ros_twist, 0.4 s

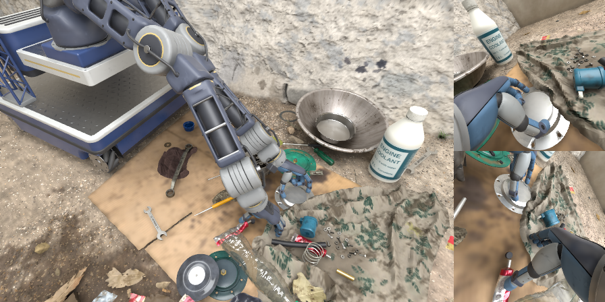R 820 -223 29, -24 -9 -97, 87 42 -26, 81, tips 12 -11 103, 18 89 104, 3 90 105, -10 90 102. L 875 -73 27, 30 -34 -89, -74 -67 0, 45, tips 13 0 101, 12 -78 102, 5 -37 62, -8 -33 56. Camera 943 -597 657, -37 63 -68, 87 49 -2

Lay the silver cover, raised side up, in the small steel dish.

right_twist: {linear: {x: 0.000, y: 0.000, z: 0.000}, angular: {x: 0.00, y: 0.00, z: 0.00}}
right_gripper: {position: 0.081}
right_thumb: {thumb_x: 0.000, thumb_y: 0.000, thumb_z: 0.000}
right_index: {index_x: 0.000, index_y: 0.000, index_z: 0.000}
right_middle: {middle_x: 0.000, middle_y: 0.000, middle_z: 0.000}
right_ring: {ring_x: 0.000, ring_y: 0.000, ring_z: 0.000}
left_twist: {linear: {x: -0.002, y: -0.001, z: -0.014}, angular: {x: 0.00, y: 0.00, z: 0.00}}
left_gripper: {position: 0.045}
left_thumb: {thumb_x: -0.005, thumb_y: 0.000, thumb_z: 0.000}
left_index: {index_x: 0.000, index_y: 0.000, index_z: 0.000}
left_middle: {middle_x: 0.000, middle_y: 0.000, middle_z: 0.000}
left_ring: {ring_x: 0.000, ring_y: 0.000, ring_z: 0.000}
